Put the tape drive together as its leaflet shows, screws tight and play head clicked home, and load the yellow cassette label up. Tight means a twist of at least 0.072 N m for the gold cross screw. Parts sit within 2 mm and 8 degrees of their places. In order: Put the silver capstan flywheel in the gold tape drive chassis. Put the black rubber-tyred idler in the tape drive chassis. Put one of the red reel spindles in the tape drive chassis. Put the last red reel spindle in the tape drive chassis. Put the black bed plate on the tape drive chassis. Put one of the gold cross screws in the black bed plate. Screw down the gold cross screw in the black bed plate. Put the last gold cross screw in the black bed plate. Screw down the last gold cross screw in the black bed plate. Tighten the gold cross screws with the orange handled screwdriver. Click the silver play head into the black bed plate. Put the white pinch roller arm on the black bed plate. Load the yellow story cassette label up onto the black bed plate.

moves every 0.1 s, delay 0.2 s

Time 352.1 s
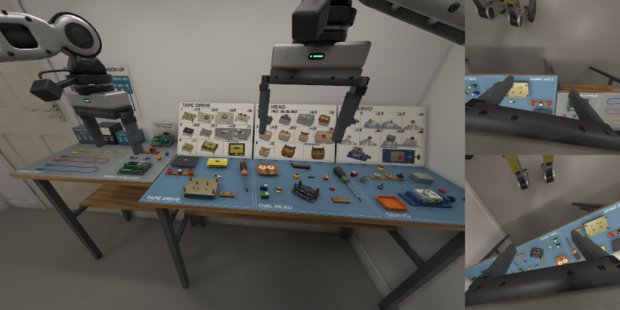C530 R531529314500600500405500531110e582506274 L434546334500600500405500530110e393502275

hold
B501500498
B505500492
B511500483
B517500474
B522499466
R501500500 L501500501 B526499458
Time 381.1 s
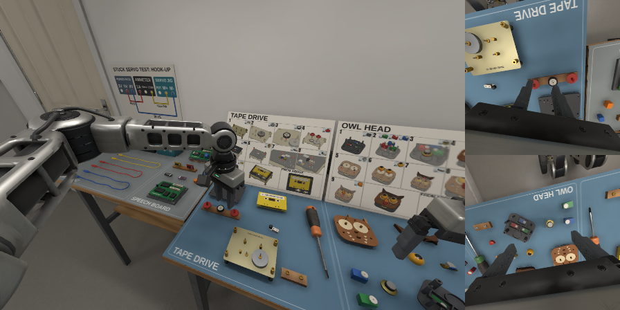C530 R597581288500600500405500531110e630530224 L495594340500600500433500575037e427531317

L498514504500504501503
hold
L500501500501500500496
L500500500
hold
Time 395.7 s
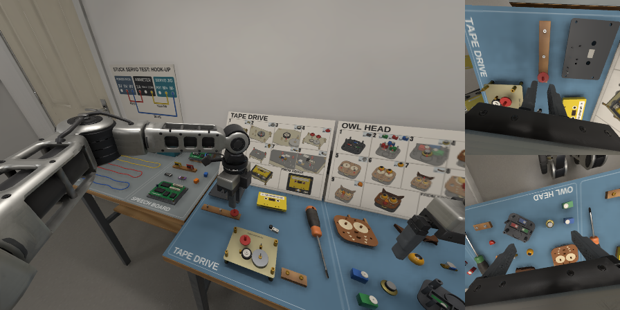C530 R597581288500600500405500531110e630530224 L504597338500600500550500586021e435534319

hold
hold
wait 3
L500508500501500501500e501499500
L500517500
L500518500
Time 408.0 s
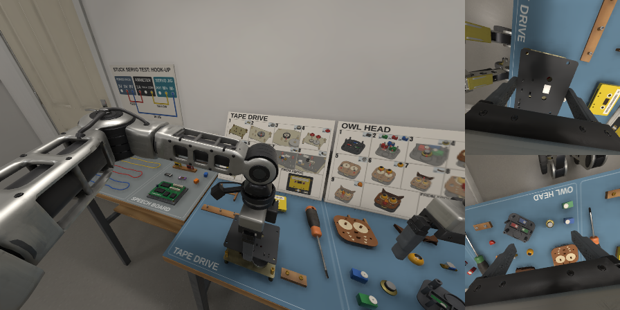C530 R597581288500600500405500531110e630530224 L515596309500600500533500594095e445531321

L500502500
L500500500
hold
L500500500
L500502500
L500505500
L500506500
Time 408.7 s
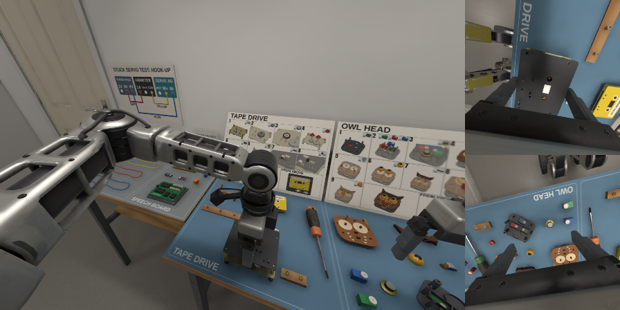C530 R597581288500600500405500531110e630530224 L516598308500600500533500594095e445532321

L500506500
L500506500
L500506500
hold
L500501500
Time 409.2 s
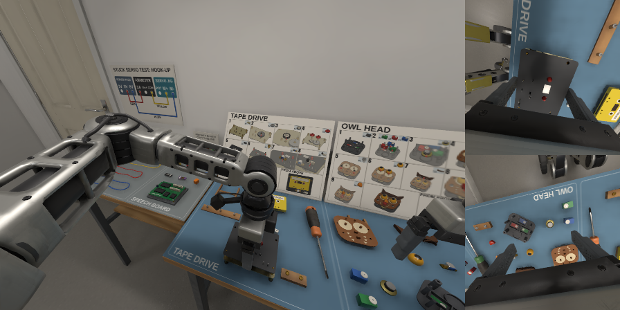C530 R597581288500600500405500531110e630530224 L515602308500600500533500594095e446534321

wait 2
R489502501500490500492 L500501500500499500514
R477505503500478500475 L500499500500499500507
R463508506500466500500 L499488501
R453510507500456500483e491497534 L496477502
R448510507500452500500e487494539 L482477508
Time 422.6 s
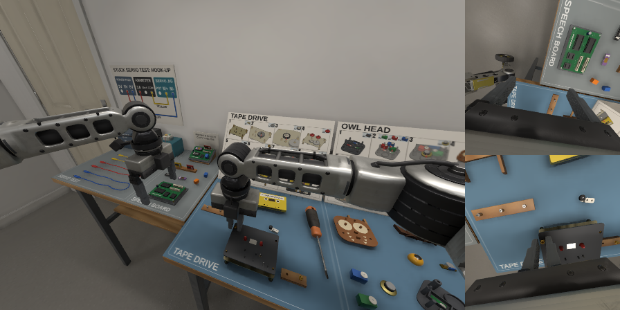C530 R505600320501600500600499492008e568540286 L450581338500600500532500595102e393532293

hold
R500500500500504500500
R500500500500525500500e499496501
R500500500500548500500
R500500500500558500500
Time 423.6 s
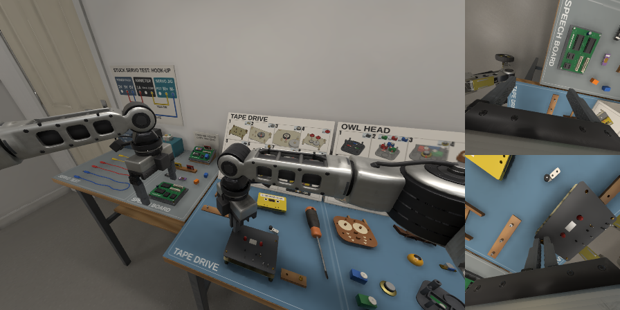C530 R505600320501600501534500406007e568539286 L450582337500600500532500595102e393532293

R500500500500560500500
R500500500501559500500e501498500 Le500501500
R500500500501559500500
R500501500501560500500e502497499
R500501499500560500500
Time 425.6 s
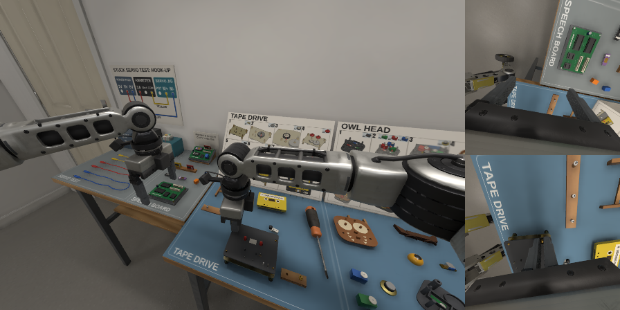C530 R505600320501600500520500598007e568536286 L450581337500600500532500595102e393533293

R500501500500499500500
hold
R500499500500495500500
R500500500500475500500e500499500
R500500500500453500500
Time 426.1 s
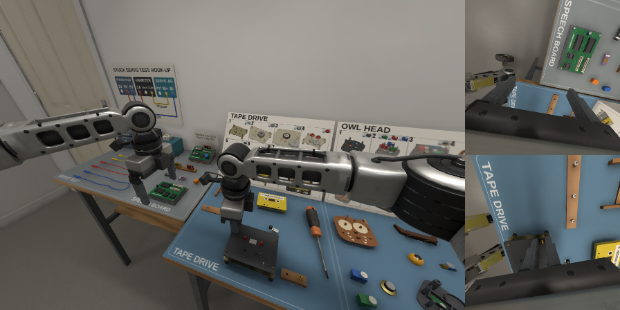C530 R505600320501600500517500599013e568536286 L450581337500600500532500595102e393533293

R500500500500443500500
R500500500499441500500e500501500
R500500500499440500500
R500500500500440500500
R500500500500440500500e500501500
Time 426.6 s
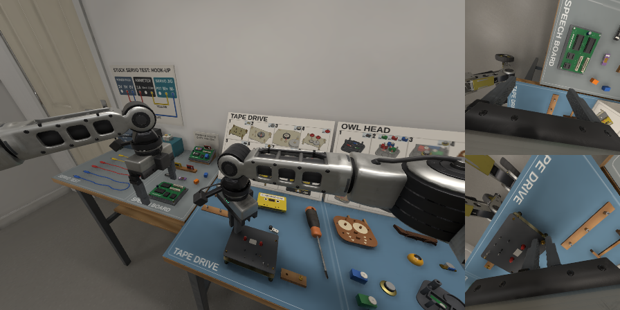C530 R505600320501600500425500567013e568537286 L450582338500600500532500595102e393533293

R500500500499441499500
R500500500499441499500
R500500500499440500500e500501500
R500500501500440500500
R500500500500441500500
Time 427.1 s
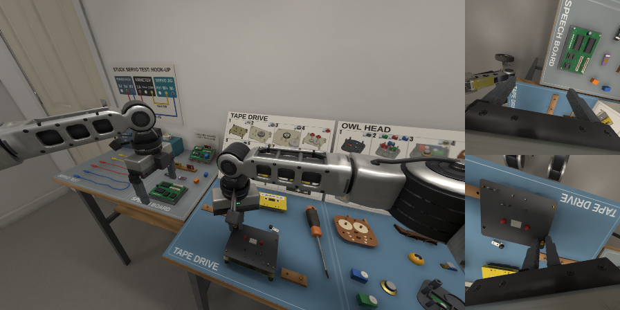C530 R505600320501600500408501461013e568538286 L450581338500600500532500595102e393532293

R500500500499441500500e501499499
R500500500499440500500
R500500500500440500500
R500500500500440500500
R500500500499440500500e499500501
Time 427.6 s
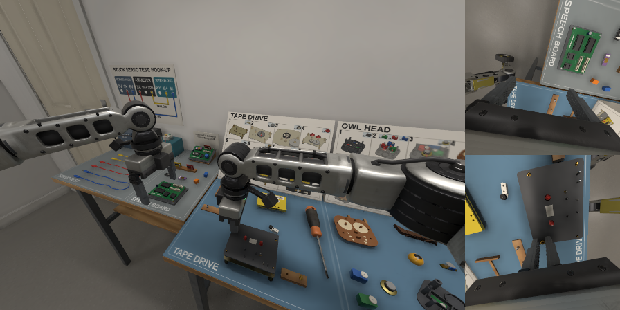C530 R505600320501600500495500400013e568539286 L450581337500600500532500595102e393532293

R500500500499441500500
R500500500500441500500
R500500500500440500500e500500501
R500500500500440500500
R500500500500445500486
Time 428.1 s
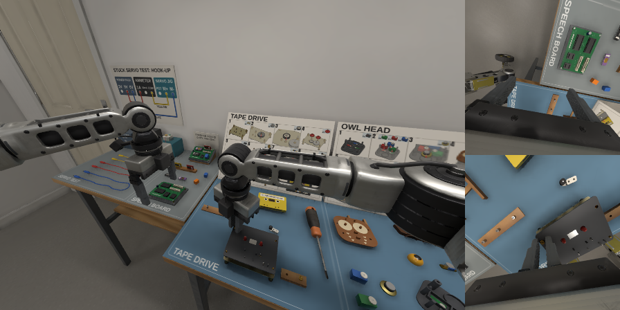C530 R505600320501600500588499452013e568539286 L450582337500600500532500595102e393533293

R500500500500466500500
R500500500500488500500
R500500500500498500500
R500500500500504500500
R500500500500525500500e500496501
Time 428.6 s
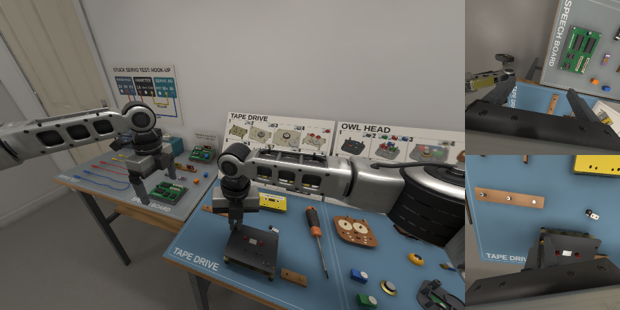C530 R505600320501600500600499504008e568540286 L450581337500600500532500595102e393533293

R500500500500547500500
R500500500501558500500
R500500500501560500500e500499501
R500500500500559500500
R500500500500559500500e499498500 Le500501500
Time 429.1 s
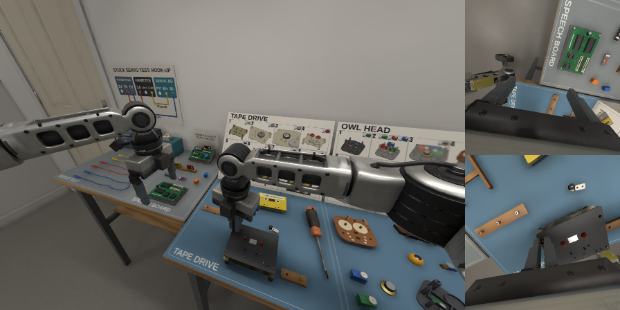C530 R505600320501600501571500430008e568539286 L450582337500600500532500595102e393533293

R500500500500560500500
R500500500500560500500
R500500500501559500500e499496500
R500500500501559500500
R500500499501560500500
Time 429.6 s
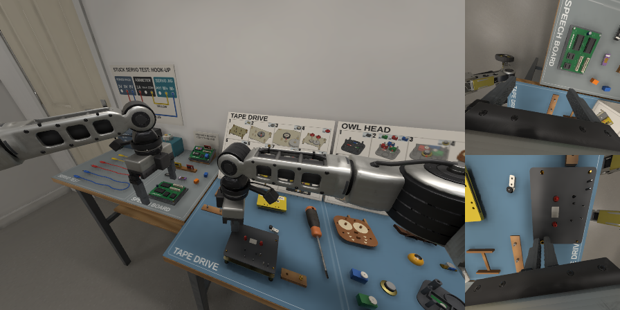C530 R505600320501600500468500405008e568538286 L450581337500600500532500595102e393533293

R500500499500560500500
R500501499500559500500e499498500
R500500500500560500500
R500500500501560500500
R500500500501559500500e500499500
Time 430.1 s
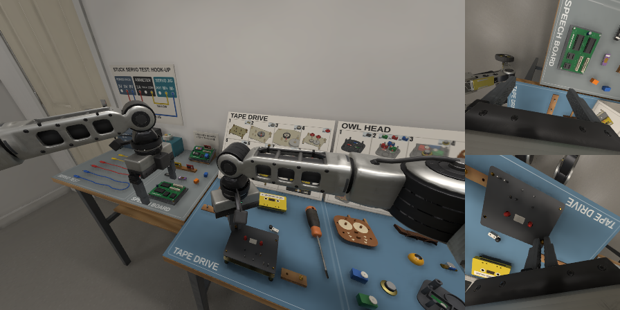C530 R505600320501600500401501488008e568537286 L450581337500600500532500595102e393532293

R500500500501559501500
R500500500501560501500e501498500
R500500500501560500500
R500501500500560500500e499497500
R500501500500560500500
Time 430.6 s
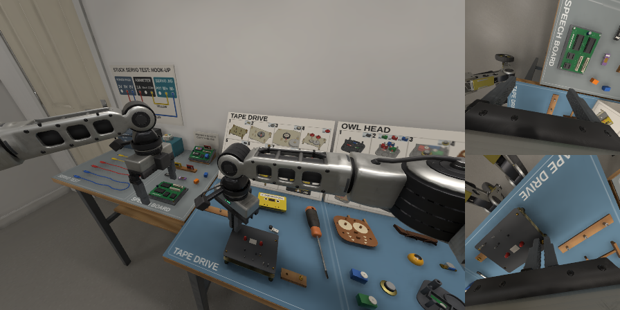C530 R505600320501600500447500584008e568537286 L450581337500600500532500595102e393533293

R500501500501555500500
R500501500501534500500
R500500500500512500500
R500500500500502500500
hold
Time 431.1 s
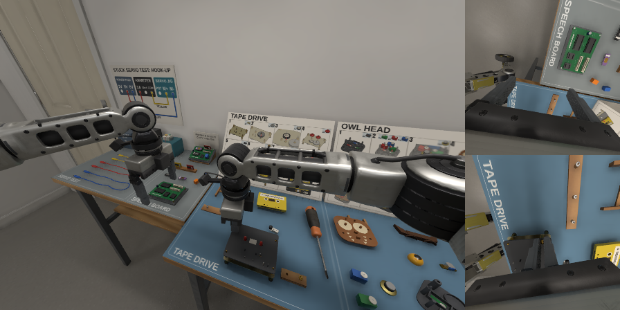C530 R505600320501600500519500598008e568537286 L450581337500600500532500595102e393533293

hold
R500500500500500500514
R500500500500500500506
hold
hold
R500500500500496500500
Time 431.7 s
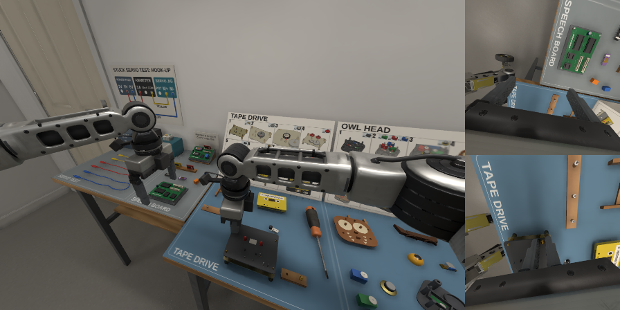C530 R505600320501600500519500598014e568537286 L450581337500600500532500595102e393533293

R500500500500475500500e500499500
R500500500500453500500
R500500500499443500500e500501500
R500501500499440500500
R500501500500440500500
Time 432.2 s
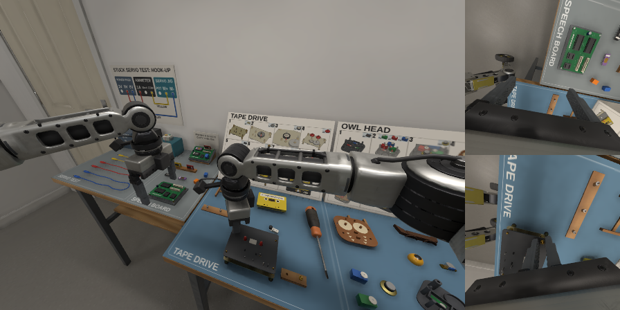C530 R505600320501600500462500593014e568537286 L450581338500600500532500595102e393533293

R500500500500441500500e500500500
R500499500499441500500
R500499500499440500500
R500500500500440500500e500499500
R500500500500440500500
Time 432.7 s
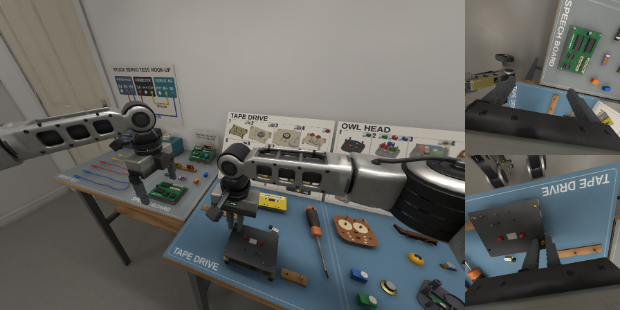C530 R505600320501600500400501506014e568538286 L450581337500600500532500595102e393533293

R500500500500440499500
R500500500499441499500
R500500500499441500500e500501500
R500500500499440500500
R500501500500440500500
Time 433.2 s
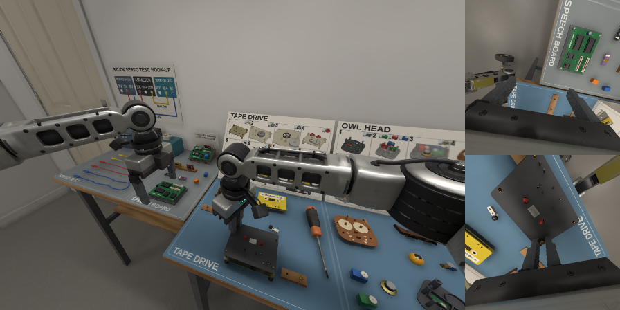C530 R505600320501600500452500412014e568538286 L450581338500600500532500595102e393532293

R500501500500441500500e500500501
R500500500500441500500
R500499500499440500500
R500500500499440500500e500500501
R500500501500440500500
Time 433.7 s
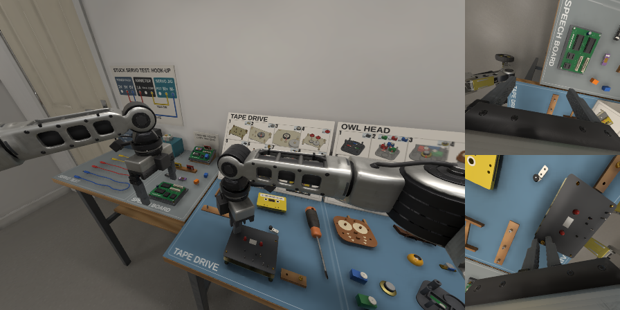C530 R505601320501600500558499419014e568540286 L450582338500600500532500595102e393533293

R500500500500440500500
R500500500500445500486
R500500500500466500500e500498501
R500500500500488500500
hold
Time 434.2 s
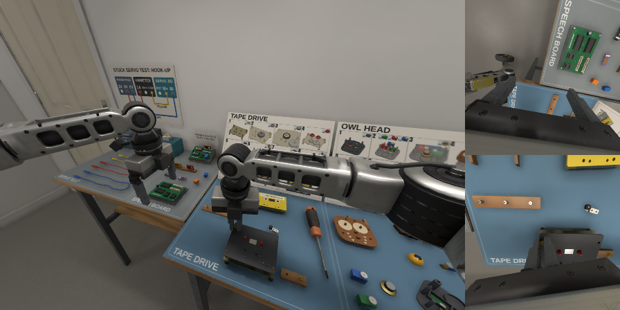C530 R505600320501600500600499502008e568539286 L450581337500600500532500595102e393533293

R500500500500504500500
R500500500500525500500
R500500500500547500500
R500500500500558500500e501499500
R500500500501559500500
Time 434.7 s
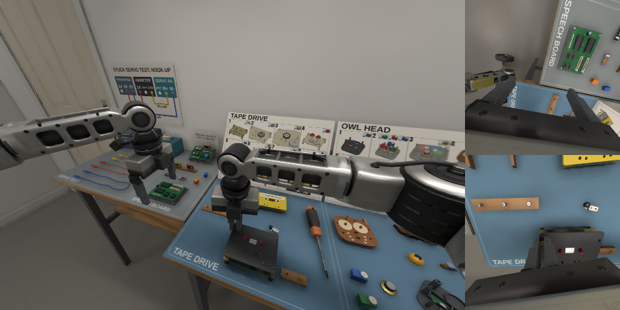C530 R505600320501600500595499468008e568540286 L450581337500600500532500595102e393533293

R500500500501559500500
R500500500500560500500e500498501
R500500500500560500500
R500500500500560500500
R500500500501560500500e500498500 Le500501500
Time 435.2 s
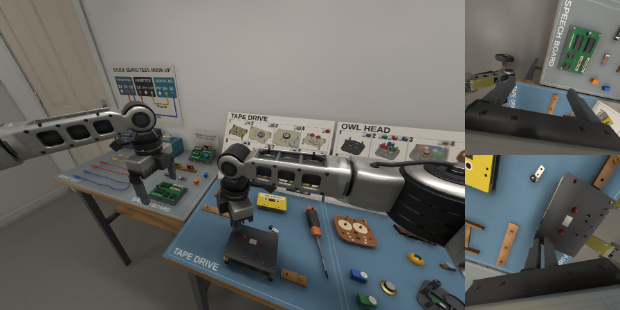C530 R505601320501600500512500401008e568539286 L450582338500600500532500595102e393533293

R500500500501559500500
R500500500501559500500
R500500500500560500500e500498500 Le500501500
R500500500500560500500
R500500500501559500500
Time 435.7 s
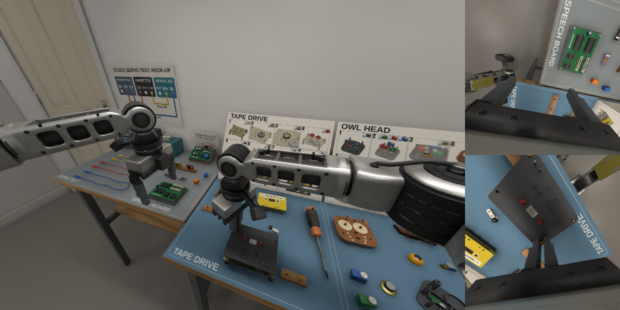C530 R505600320501600500416501446008e568538286 L450581337500600500532500595102e393533293

R500500500501559500500e501497500 Le500501500
R500500500501560500500
R500500500501560500500
R500500500501560500500e499497500
R500500500501560501500 Le501496500
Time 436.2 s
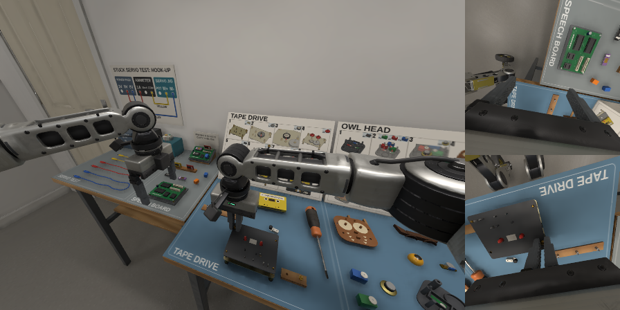C530 R505600320501600500415501553008e568538286 L450581337500600500532500595102e393533293

R500501500501559501500
R500501500501559500500
R500501500500556500500
R500501500500535500500
R500500500500512500500
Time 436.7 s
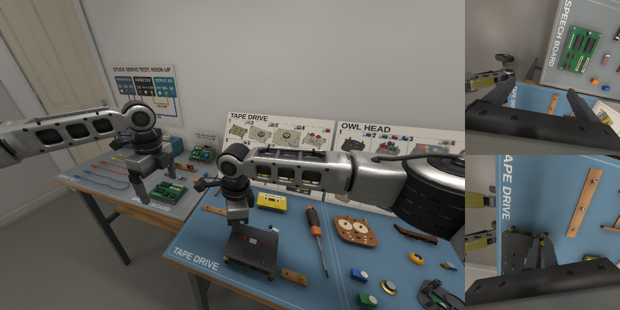C530 R505600320501600500509500600008e568536286 L450581338500600500532500595102e393532293

hold
R500500500500500500500
R500500500500500500514
R500500500500500500506
hold
hold
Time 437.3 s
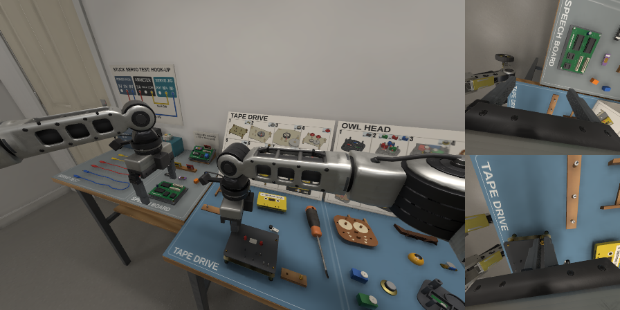C530 R505600320501600500520500598022e567536286 L450581337500600500532500595102e393532293

R500500500500496500500
R500500500500475500500e500499500
R500500500499453500500
R501500500499444500500e500499500
R500501500500442500500
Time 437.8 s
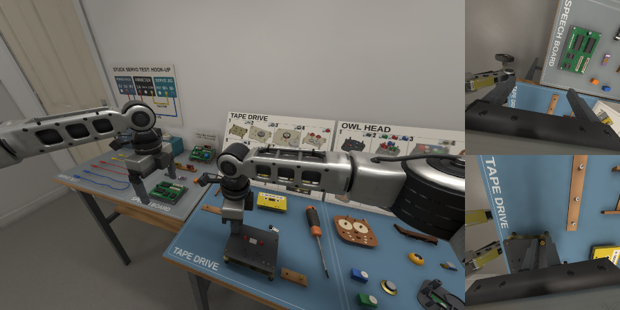C530 R505600320501600500494500600014e567537286 L450581337500600500532500595102e393532293

R500500500500441500500
R500500500499441500500
R500500500499442500500e500500500
R500500500500442500500
R500500500500441500500
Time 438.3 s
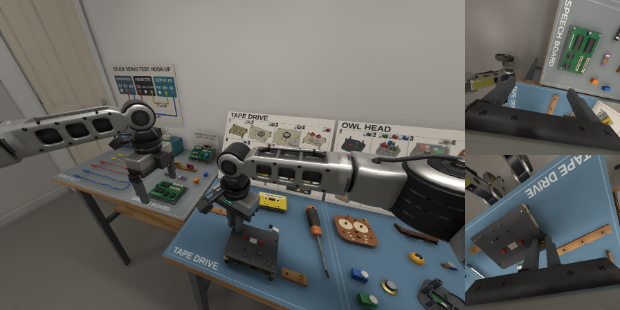C530 R505600320501600500408501540014e568537286 L450581338500600500532500595102e393531293

R500501500499441500500
R500500500499441499500e498498500
R500500500500441499500
R500500500500442500500
R500500500499442500500
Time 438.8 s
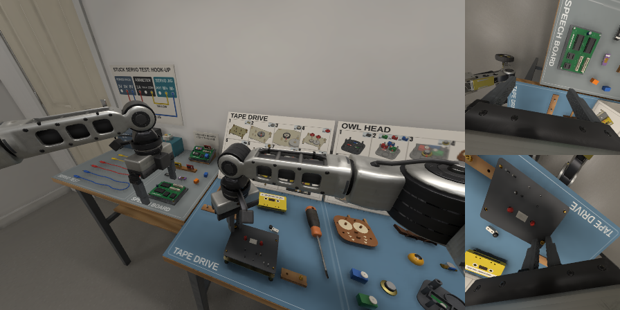C530 R505600320501600500423501436014e568538286 L450581337500600500532500595102e393532293

R500500500499441500500e499499500
R500500500500441500500
R500500500500441500500
R500501500499441500500
R500500500499442500500e499500501
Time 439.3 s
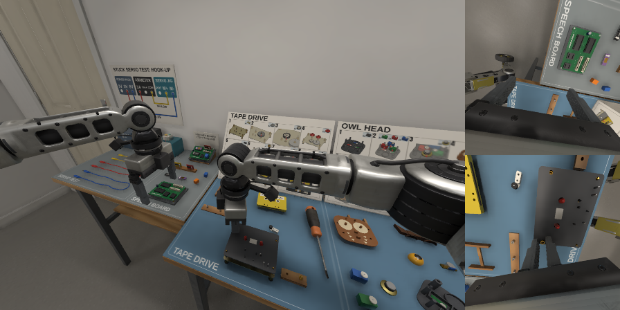C530 R505600320501600500523500403014e568539286 L450581338500600500532500595102e393532293

R500500500500442500500
R500500500500441500500
R500500500500441500500e501500500
R500500500500442500500
R500500500500442500500
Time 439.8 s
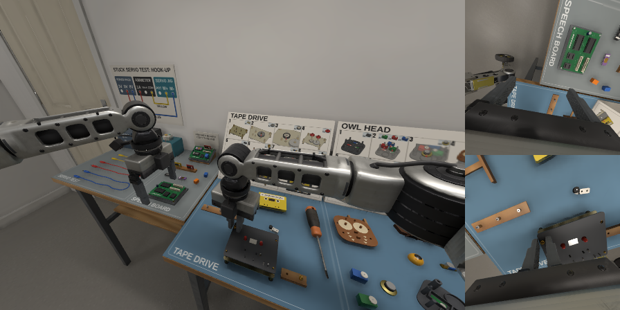C530 R505600320501600500597499477014e568539286 L450581337500600500532500595102e393532293

R500500500499441500500e498499501
R500500500499445499500
R500500500500466500500
R500500500500488500500
hold
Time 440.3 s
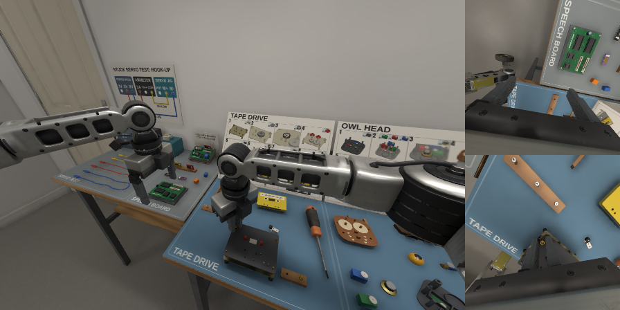C530 R505600320501600500570499572014e568539286 L450581338500600500532500595102e393532293

R500500500500500500500
R500500500500500500486
hold
hold
hold
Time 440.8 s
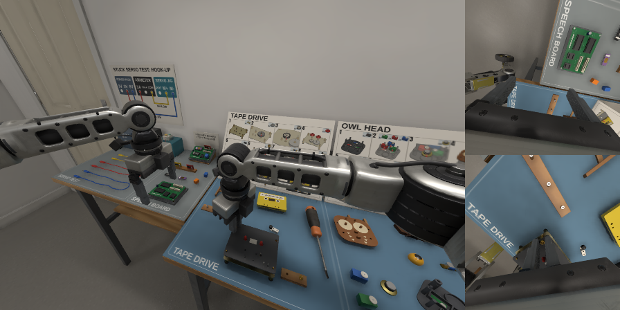C530 R505600320501600500566499575008e568539286 L450581337500600500532500595102e393532293

R500500500500504500500
R500500500500525500500
R500500500501547500500e501498500
R500501500501556500500
R500501500501558500500
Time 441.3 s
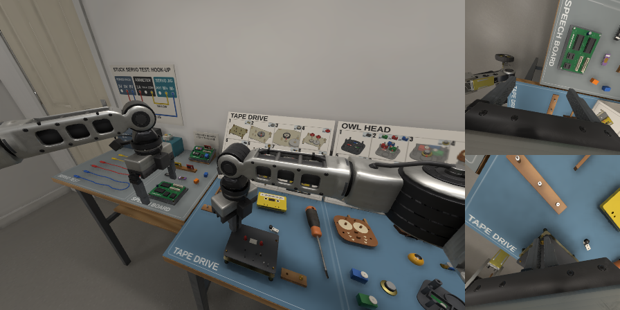C530 R505600320501600500589499546008e568539286 L450581337500600500532500595102e393532293

R500501500501559500500e500499501
R500501500501559500500
R500501500500559500500
R500501500500559500500e501499500
R500501500501559500500
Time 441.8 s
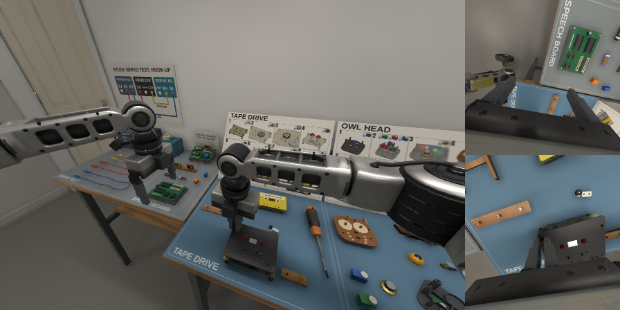C530 R505600320501600500581499442008e568540286 L450581337500600500532500595102e393532293

R500501500501558500500
R500501500500559500500e500498501
R500501500500559500500
R500501500500558500500
R500501500501559500500e500499500 Le500501500
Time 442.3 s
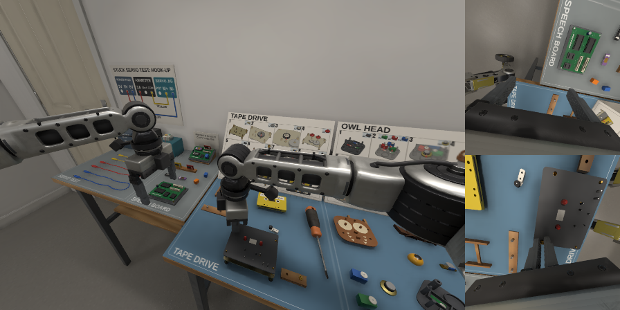C530 R505601320501600500485500401008e568539286 L450582338500600500532500595102e393532293

R500501500501559500500
R500501500500559500500
R500501500500559500500e499498500 Le500501500
R500501500500559500500
R500501500501559500500
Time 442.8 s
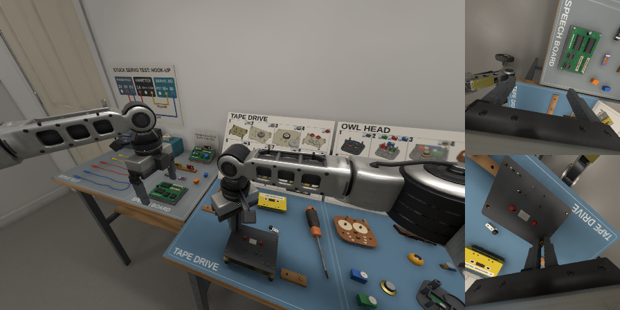C530 R505600320501600500405501469008e568538286 L450581337500600500532500595102e393532293

R500501500501559500500e500499500
R500501500501559500500
R500501500500559500500e499496500
R500501500501558500500
R500501500501558500500
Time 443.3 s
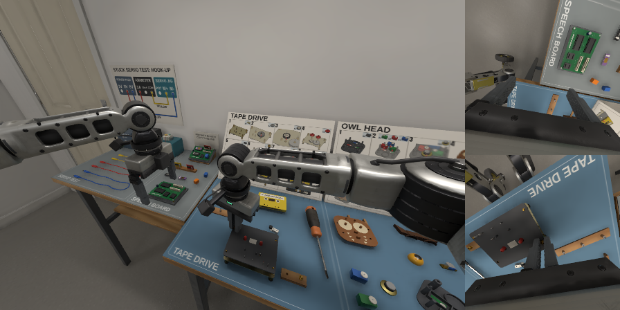C530 R505600320501600500430501572008e568537286 L450581338500600500532500595102e393532293

R500501500500559500500
R500502500500555500500e499498500
R500502500501535500500
hold
R500502500500502500500
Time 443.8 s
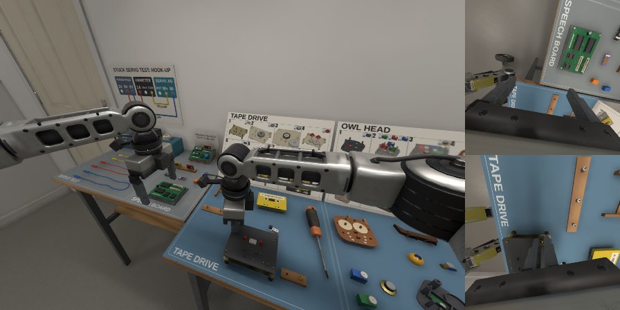C530 R505600320501600500517500599008e568536287 L450581338500600500532500595102e393532293

hold
R500502500500500500514
R500502500500500500507
hold
hold
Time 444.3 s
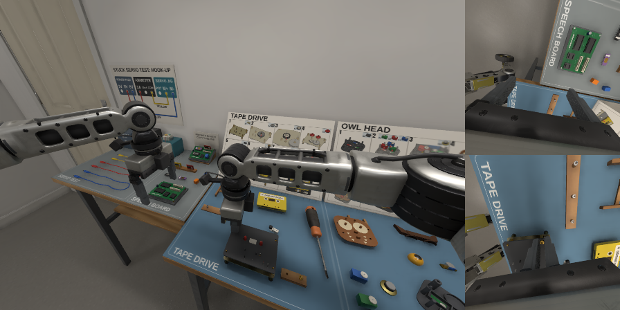C530 R505600320501600500520500598017e568536286 L450581337500600500532500595102e393532293

R500500501500499500500
R502491500500497500500
R506481497500494500500
R516483488500483500500
R527492480500471500505
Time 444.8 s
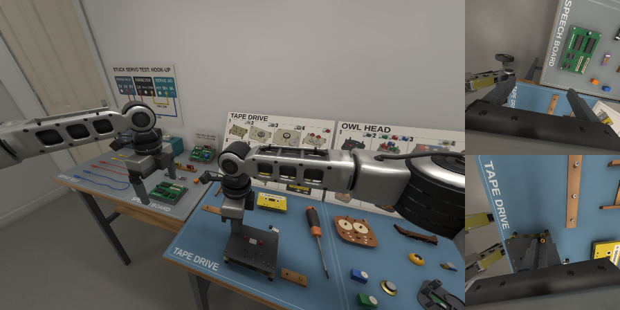C530 R506596319501600500515500599015e569534286 L450581337500600500532500595102e393532293

R533498477500465500500
R534499477500463500503
R533500476499463500500e537496484
R533500476499464500504
R534500476499464500500
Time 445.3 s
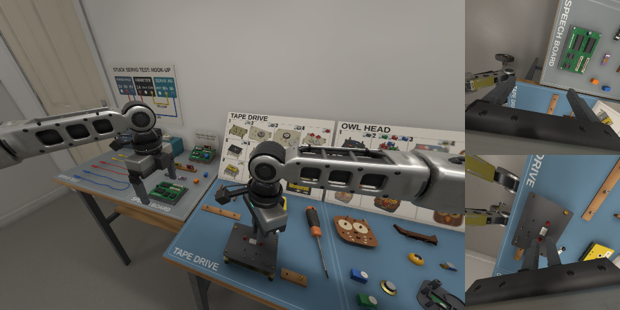C530 R523594307500600501454499589018e589533280 L450581337500600500532500595102e393532293

R534501475499464500500
R532503476499465500500
R528507480500469499500
R519513487500480499500
R508517494499491500500
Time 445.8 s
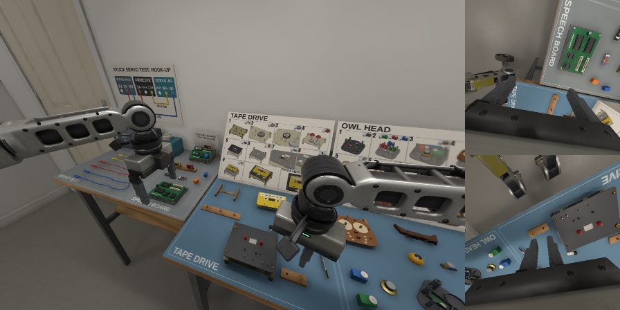C530 R540595295500600501410500543019e607534268 L450581338500600500532500595102e393532293

R502512499
hold
R500501500
hold
hold
hold
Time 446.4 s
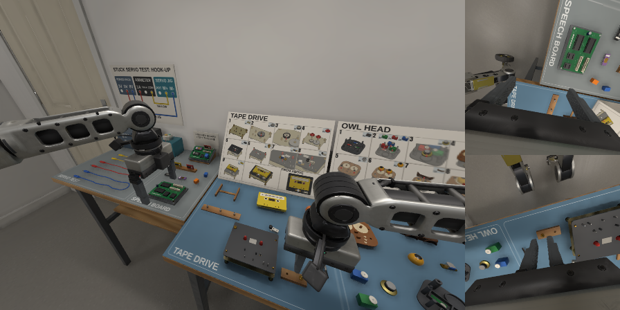C530 R542600293500600500407500536019e609537266 L450581337500600500532500595102e393532293

hold
R500508500
R500516500
R500517500
R500514501e498502502
R500509500e497499502
